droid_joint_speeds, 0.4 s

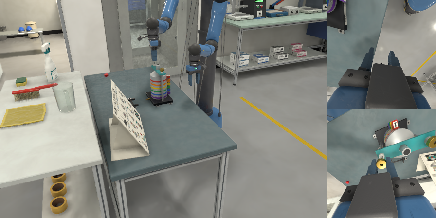R joints -27 55 53 0 -108 -115, 644 67 266, 0 0 -100, 62 78 0, 28. L joints 13 20 89 0 -109 -126, 540 320 121, 0 0 -100, -91 40 1, 44. Torso joints 723. Base. Camera 1893 1248 822, -66 -58 -48, -65 76 -2

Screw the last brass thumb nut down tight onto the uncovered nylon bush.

[-0.01, 0.00, -0.03, 0.00, 0.03, -0.04, 0.77, 0.00, 0.00, 0.00, 0.00, 0.00, 0.00, 0.54, 0.000, 0.000, 0.000, 0.000]
